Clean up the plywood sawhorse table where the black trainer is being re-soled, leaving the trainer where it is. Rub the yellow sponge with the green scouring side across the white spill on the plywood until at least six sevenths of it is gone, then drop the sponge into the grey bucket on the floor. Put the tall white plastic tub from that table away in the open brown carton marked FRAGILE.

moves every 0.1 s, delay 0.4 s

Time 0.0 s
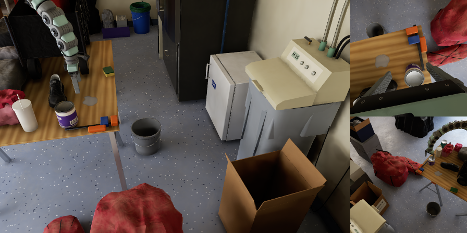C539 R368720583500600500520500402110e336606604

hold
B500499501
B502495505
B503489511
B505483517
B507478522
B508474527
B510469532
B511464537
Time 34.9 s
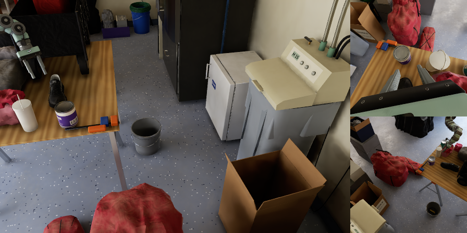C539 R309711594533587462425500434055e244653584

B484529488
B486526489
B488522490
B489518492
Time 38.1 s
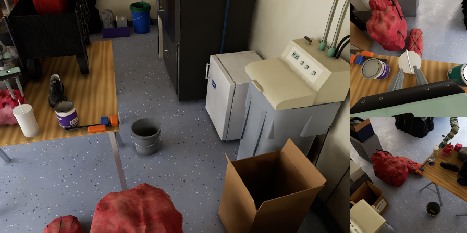C539 R293725563527586457416500446033e225662568

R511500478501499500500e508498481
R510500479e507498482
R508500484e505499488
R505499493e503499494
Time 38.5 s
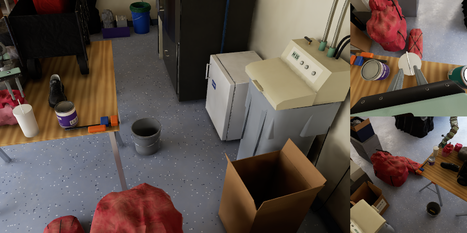C539 R294725561527586457416500446033e226662567

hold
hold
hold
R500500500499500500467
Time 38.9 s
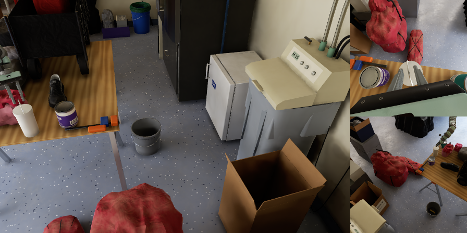C539 R298725553527586458416500446033e229661560

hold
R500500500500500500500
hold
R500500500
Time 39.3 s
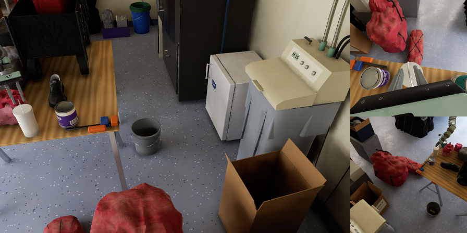C539 R298725552528586458416500445033e229661560

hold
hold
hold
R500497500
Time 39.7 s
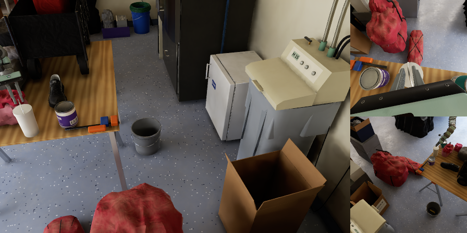C539 R298725552528586457416500446014e229661560

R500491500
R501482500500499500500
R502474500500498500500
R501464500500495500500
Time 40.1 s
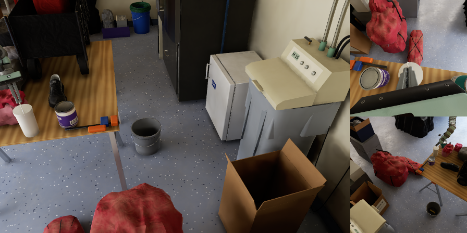C539 R298725552527586458416500446004e229661560

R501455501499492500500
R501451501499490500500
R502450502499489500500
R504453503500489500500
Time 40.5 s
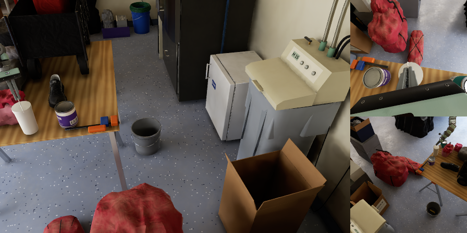C539 R299716552528587459418500443004e228655559

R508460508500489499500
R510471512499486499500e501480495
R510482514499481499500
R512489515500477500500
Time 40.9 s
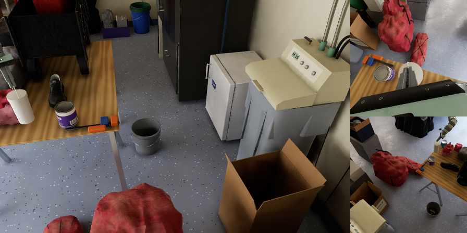C539 R299696553534587464427500431004e227643556

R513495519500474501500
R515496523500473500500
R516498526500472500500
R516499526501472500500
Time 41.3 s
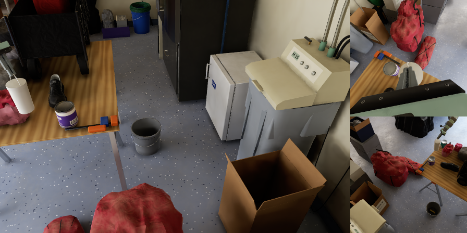C539 R303685558543586472445500416004e226637552

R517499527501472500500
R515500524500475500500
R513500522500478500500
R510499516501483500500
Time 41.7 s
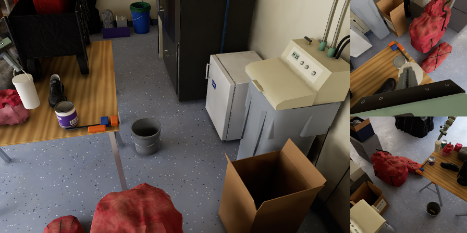C539 R310683568549586490482499402004e229637548

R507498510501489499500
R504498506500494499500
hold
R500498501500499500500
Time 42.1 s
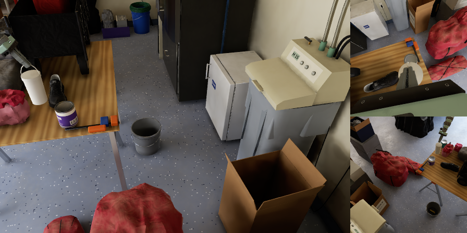C539 R316684577549587508517500401004e234635546

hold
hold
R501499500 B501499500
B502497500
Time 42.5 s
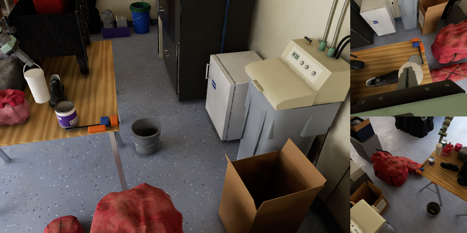C539 R317683580549586512524500403004e234635545

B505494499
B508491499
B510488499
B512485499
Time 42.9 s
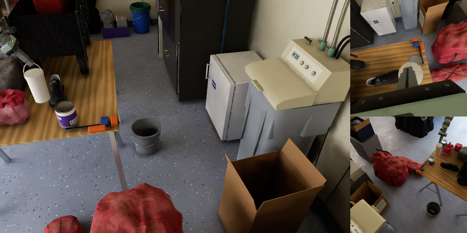C539 R317684580549586512525500403004e235635545

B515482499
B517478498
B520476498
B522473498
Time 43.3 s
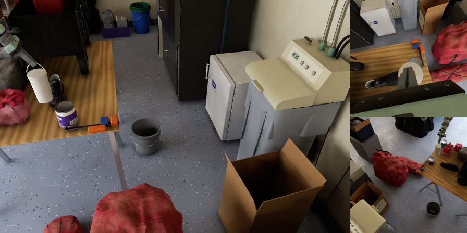C539 R323684579549586512525500403004e242635544

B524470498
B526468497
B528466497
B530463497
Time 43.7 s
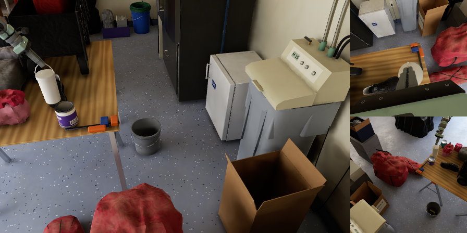C539 R335684577549586512524500403004e252635543

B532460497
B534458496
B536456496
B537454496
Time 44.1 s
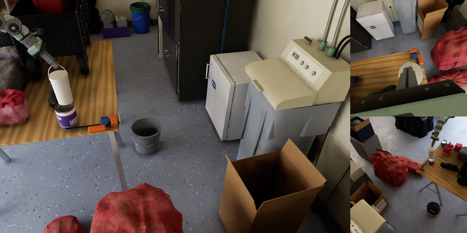C539 R356684575549586512523500403004e276635541

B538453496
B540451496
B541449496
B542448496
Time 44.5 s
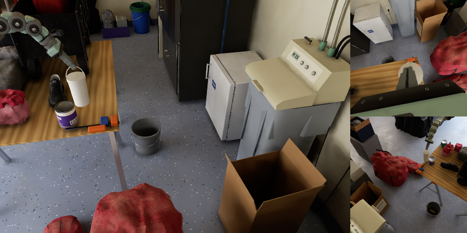C539 R381684571549586511522500402004e301635538

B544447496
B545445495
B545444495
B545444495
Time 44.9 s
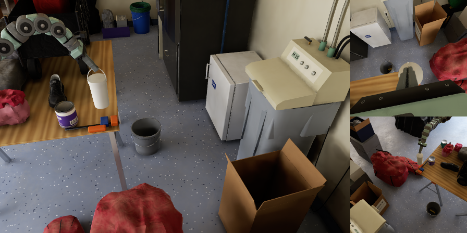C539 R411684566550586510521500402004e330635534

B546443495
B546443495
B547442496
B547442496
